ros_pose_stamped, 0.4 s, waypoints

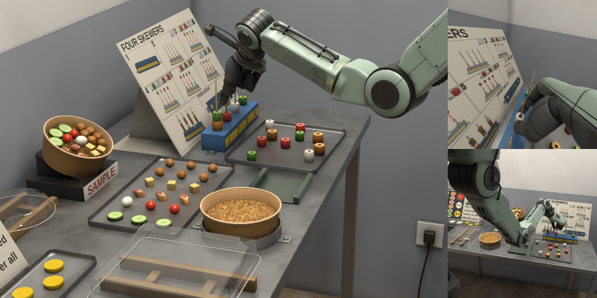R 817 95 109, 36 22 -91, 53 -85 0, 6, tips 20 38 148, 21 72 150, 9 54 76, -13 52 68. Base. Camera -542 1154 672, 73 -56 -38, -62 -79 -2
pose: {position: {x: 0.8170, y: 0.0955, z: 0.1095}, orientation: {x: -0.939, y: -0.268, z: -0.206, w: 0.061}}
gripper: {position: 0.0061}
thumb: {thumb_x: 0.0197, thumb_y: 0.0379, thumb_z: 0.1479}
index: {index_x: 0.0212, index_y: 0.0717, index_z: 0.1498}
middle: {middle_x: 0.0085, middle_y: 0.0544, middle_z: 0.0755}
ring: {ring_x: -0.0134, ring_y: 0.0518, ring_z: 0.0679}
base: {forward: 0.0000, left: 0.0000, turn_left: 0.000}

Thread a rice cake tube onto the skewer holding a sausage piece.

pose: {position: {x: 0.8166, y: 0.0950, z: 0.0918}, orientation: {x: -0.939, y: -0.267, z: -0.208, w: 0.061}}
gripper: {position: 0.0000}
thumb: {thumb_x: 0.0206, thumb_y: 0.0514, thumb_z: 0.1439}
index: {index_x: 0.0231, index_y: 0.0582, index_z: 0.1453}
middle: {middle_x: 0.0085, middle_y: 0.0544, middle_z: 0.0754}
ring: {ring_x: -0.0134, ring_y: 0.0519, ring_z: 0.0679}
